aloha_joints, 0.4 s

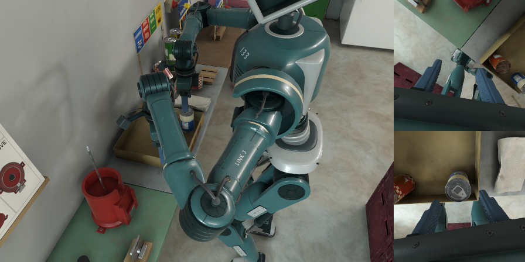R joints 80 23 -85 121 -98 96 -91, 323 -32 938, 1 1 -100, 14 -99 -1, 68. L joints 90 80 -69 136 -76 104 -99, 294 296 1045, 1 0 -100, 40 -92 0, 61. Torso joints 394. Base. Camera 50 829 1692, 19 -68 -71, -97 -24 -3
[1.564, 1.400, -1.208, 2.379, -1.319, 1.813, -1.723, 0.56, 1.388, 0.404, -1.477, 2.112, -1.711, 1.668, -1.584, 0.62, 0.394, 0.000, 0.000, 0.000]

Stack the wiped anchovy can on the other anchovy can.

[1.564, 1.400, -1.208, 2.378, -1.319, 1.812, -1.723, 0.56, 1.369, 0.403, -1.495, 2.105, -1.740, 1.652, -1.591, 0.62, 0.394, 0.000, 0.000, 0.001]
